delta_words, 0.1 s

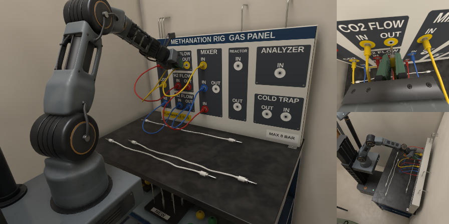R 35 147 1020, 61 52 60, 76 -17 -63, 14. Base. Camera 485, -3 35 94, 100 10 0

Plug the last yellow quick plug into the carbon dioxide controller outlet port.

R right 8 up 1 away 10 tipaway 0 close 14 B500500500
